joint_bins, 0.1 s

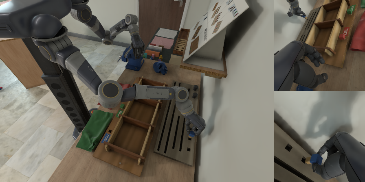R joints 34 69 -82 38 30 -55 38, 691 -442 78, -8 -33 -94, 92 -38 5, 7, tips 15 31 124, 15 62 125, 7 45 62, -10 42 56, -22 41 51. L joints 46 40 -56 109 66 -93 -31, 426 103 182, 1 -5 -100, -35 94 -5, 22, tips 16 -28 125, 24 -65 125, 7 -65 125, -10 -40 66, -21 -39 59. Torso joints 693. Base. Camera 390 -731 720, 4 68 -74, 100 -4 1

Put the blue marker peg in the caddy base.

138 127 127 149 127 123 124 0 128 128 128 128 128 128 128 128 128 128 128 128 128 128 128 128 128 128 128 128 128 128 58 128 128 128 128 128 128 128 128 128 128 128 128 128 128 128 128 128 128 128
